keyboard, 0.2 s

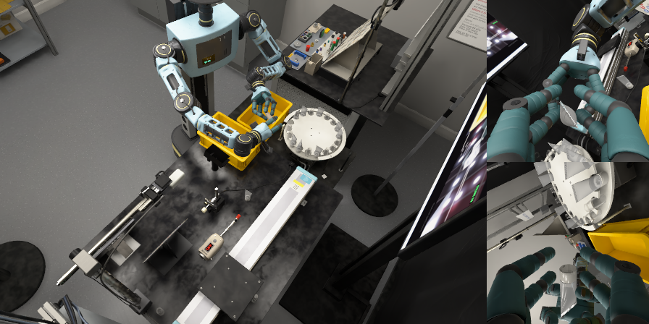R 189 1077 865, 61 31 73, -54 84 9, 31, tips 18 -24 131, 19 23 131, -19 24 131, -19 -24 131. L 152 1047 898, 18 1 -98, -63 77 -10, 15, tips 19 16 131, 19 -15 131, -19 -17 132, -19 18 131. Base. Camera 2110, 5 85 53, 100 -5 0

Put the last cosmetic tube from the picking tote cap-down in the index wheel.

R> a1 s1 L> w1 middle 0 1 -1 ring 0 -2 0
